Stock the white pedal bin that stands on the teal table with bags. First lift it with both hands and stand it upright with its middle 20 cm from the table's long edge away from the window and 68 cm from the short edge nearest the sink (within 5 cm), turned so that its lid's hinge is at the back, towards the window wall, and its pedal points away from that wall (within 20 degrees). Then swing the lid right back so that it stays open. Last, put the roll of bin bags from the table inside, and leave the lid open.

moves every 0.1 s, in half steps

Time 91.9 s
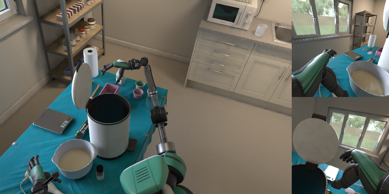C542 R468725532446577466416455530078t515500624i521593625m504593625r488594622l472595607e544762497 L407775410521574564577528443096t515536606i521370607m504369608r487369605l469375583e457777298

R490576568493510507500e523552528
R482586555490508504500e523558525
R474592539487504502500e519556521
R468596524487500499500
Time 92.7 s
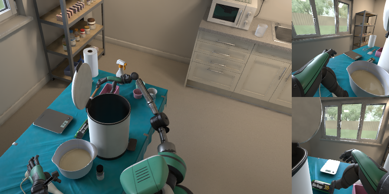C542 R455765545446570453416462539078t515500624i521593625m504593625r488594622l472595607e548783504 L407775410521574564577528443096t515536606i521370607m504369608r487369605l469375583e457777298

R456596491482494496500
R453592485482494496500
R450590479480494495500e480528497
R449590475480494495500e476526496
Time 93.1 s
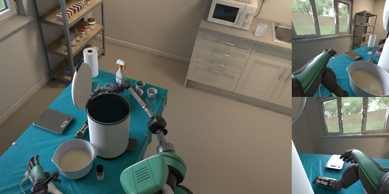C542 R445785541451564441413470540078t515500624i521593625m504593625r488594622l472595607e545791504 L407775410521574564577528443096t515536606i521370607m504369608r487369605l469375583e457777298

R449588472480494495500
R447584471477494495500
R450578471480496495500
R456570474483496495500
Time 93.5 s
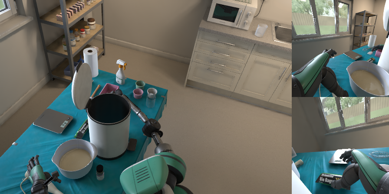C542 R434803534456556430411480540078t515500624i521593625m504593625r488594622l472595607e537797502 L407775410521574564577528443096t515536606i521370607m504369608r487369605l469375583e457777298

R464558476484496496500
R471546481489496497500
R481530488493498499500
R491512494
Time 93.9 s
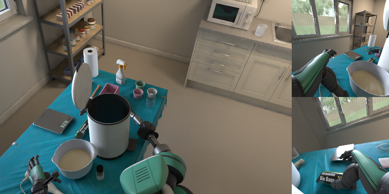C542 R429812531458551424409485540078t515500624i521593625m504593625r488594622l472595607e529800499 L407775410521574564577528443096t515536606i521370607m504369608r487369605l469375583e457777298

hold
hold
hold
hold
R498512490
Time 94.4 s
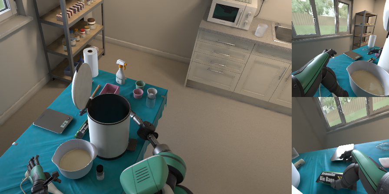C542 R428812531458551425410485540078t515500624i521593625m504593625r488594622l472595607e529800499 L407775410521574564577528443096t515536606i521370607m504369608r487369605l469375583e457777298

R498526479
R498536473
R498538473t500502500i500498500m500498500r500498500
R495536476t500506501l500499501e521516504
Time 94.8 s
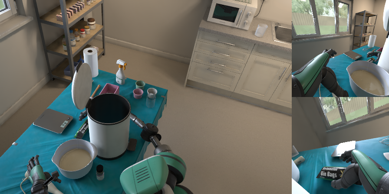C542 R428819526458551425410485540077t515501624i521593625m504593625r488594622l472595607e534806500 L407775410521574564577528443096t515536606i521370607m504369608r487369605l469375583e457777298

R494532483t500503500m500498500l501500500
R494526486t500504500i500498500r500497500l500497501
R494520489t500511500i500494500m500497500
R497512494t500499500i500498500m500498500
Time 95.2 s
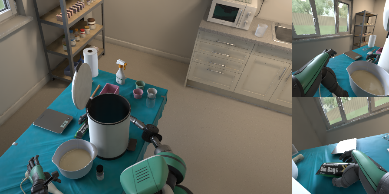C542 R426825523458551425410485540063t515510625i521588625m504590625r488590622l472592608e536808500 L407775410521574564577528443096t515536606i521370607m504369608r487369605l469375583e457777298

hold
Ri500502500l500501500
Rt500503500i500497500m500497500r500497500l500496501
Ri500495500m500495500r500495500l500496501
